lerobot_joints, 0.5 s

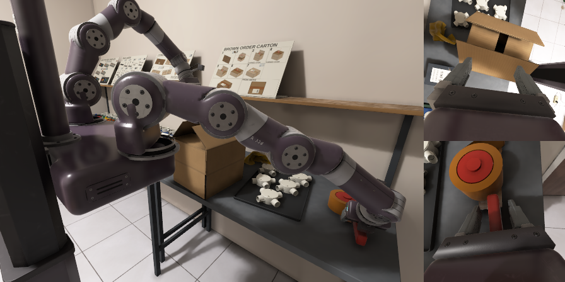R joints 52 98 8 19 -123 -49 -101, 546 -583 25, 68 16 -71, 21 -98 -2, 60. L joints -1 20 18 89 -142 -58 -109, 485 65 342, 3 -52 -85, -100 -5 -1, 94. Torso joints 790. Base. Camera -171 -557 456, 74 60 -30, 64 -77 2
{"right_j1.pos": 52.2, "right_j2.pos": 98.2, "right_j3.pos": 7.8, "right_j4.pos": 19.2, "right_j5.pos": -122.9, "right_j6.pos": -49.2, "right_j7.pos": -100.9, "right_grip.pos": 64, "left_j1.pos": -0.7, "left_j2.pos": 19.7, "left_j3.pos": 18.2, "left_j4.pos": 88.6, "left_j5.pos": -141.5, "left_j6.pos": -57.5, "left_j7.pos": -109.0, "left_grip.pos": 100, "t1.pos": 790.1, "forward.pos": 0.0, "left.pos": 0.0, "turn_left.pos": 0.0}

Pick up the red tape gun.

{"right_j1.pos": 52.1, "right_j2.pos": 99.6, "right_j3.pos": 7.0, "right_j4.pos": 18.4, "right_j5.pos": -122.6, "right_j6.pos": -49.0, "right_j7.pos": -101.1, "right_grip.pos": 21, "left_j1.pos": -0.8, "left_j2.pos": 19.9, "left_j3.pos": 18.2, "left_j4.pos": 88.5, "left_j5.pos": -141.6, "left_j6.pos": -57.5, "left_j7.pos": -108.9, "left_grip.pos": 100, "t1.pos": 790.1, "forward.pos": 0.0, "left.pos": 0.0, "turn_left.pos": 0.0}
